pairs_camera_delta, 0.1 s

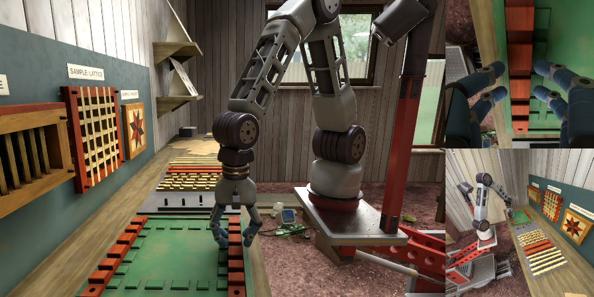R 29 205 594, 1 97 23, -100 1 1, 35, tips 18 -25 147, 18 26 147, -18 26 147, -18 -25 147. Camera 1245, 0 -97 -23

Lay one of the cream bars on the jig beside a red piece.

position x=-6 y=-18 z=+13 rotation rx=+0.0 ry=-4.5 rz=-1.0 grip=-1 thumb thumb_x=+0 thumb_y=-1 thumb_z=+0 index index_x=+0 index_y=+0 index_z=-1 middle middle_x=+0 middle_y=-1 middle_z=+0 ring ring_x=+0 ring_y=-1 ring_z=+0
